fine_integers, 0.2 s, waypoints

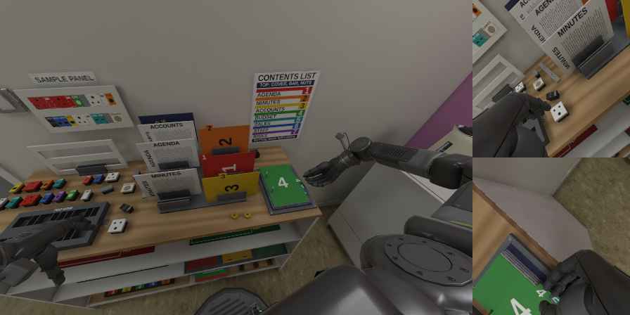R 362 -508 64, 26 91 -31, 8 -34 -94, 13, tips 15 33 124, 21 61 125, 4 61 125, -13 61 121, -27 63 109. L 359 267 144, 0 0 -100, -94 34 0, 96, tips 15 12 123, 21 -106 124, 4 -106 125, -13 -107 122, -28 -104 102. Base. Camera 75 -36 580, 67 -31 -67, -41 -91 1
36182,-50773,6380,-18914,990,-3124,1291,1532,3286,12397,2102,6093,12546,358,6060,12505,-1295,6099,12147,-2744,6303,10897,35917,26710,14358,-18023,25723,1,9600,1508,1198,12309,2108,-10566,12423,399,-10620,12530,-1252,-10689,12155,-2812,-10438,10221,0,0,0

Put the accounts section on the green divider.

36257,-51124,8794,-19051,823,-3075,1275,1527,3303,12388,2105,6075,12479,360,6017,12520,-1293,6105,12145,-2779,6325,10896,35891,26731,14364,-18025,25726,-1,9600,1508,1198,12309,2108,-10566,12424,399,-10620,12530,-1252,-10689,12155,-2813,-10438,10221,0,-8,-1
